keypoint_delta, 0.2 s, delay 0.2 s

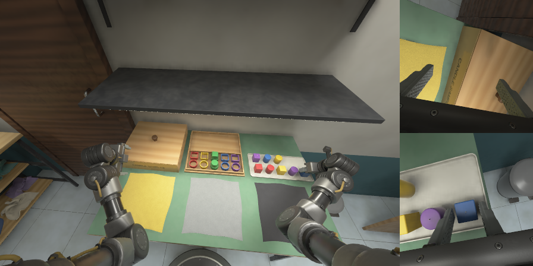R 550 688 397, 4 91 41, 100 0 -10, 43. L -355 613 409, 0 88 48, 0 -48 88, 110. Base. Head 0 46. Camera 1515, 0 72 70, 100 0 0

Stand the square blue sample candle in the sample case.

R499500500511500499491500501 L500500500 B500500500 E500500
